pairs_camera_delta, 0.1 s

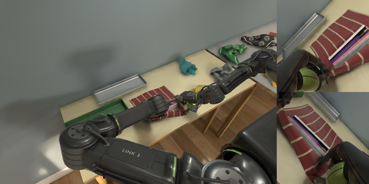R 236 89 874, 1 66 75, -66 -56 50, 15, tips 15 26 124, 15 68 125, 6 44 75, -10 40 66, -21 39 59. L 56 124 799, 5 74 67, 37 61 -70, 0, tips 20 -49 122, 24 -60 127, 5 -45 121, -11 -43 56, -22 -41 51. Base. Camera 1515, -2 -68 -74

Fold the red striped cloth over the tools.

R: position x=+0 y=+5 z=+5 rotation rx=+0.2 ry=-0.4 rz=+0.3 grip=-1 thumb thumb_x=+0 thumb_y=+0 thumb_z=+0 index index_x=-1 index_y=+0 index_z=+0 middle middle_x=+0 middle_y=-1 middle_z=-1 ring ring_x=+0 ring_y=+0 ring_z=+0 little little_x=+0 little_y=+0 little_z=+0 | L: position x=+0 y=+0 z=+0 thumb thumb_x=-3 thumb_y=-9 thumb_z=-4 index index_x=-3 index_y=+14 index_z=-5 middle middle_x=+0 middle_y=+0 middle_z=+0 ring ring_x=+0 ring_y=+0 ring_z=+0 little little_x=+1 little_y=+0 little_z=+0 | base forward=+0 left=+0 turn_left=+0.0
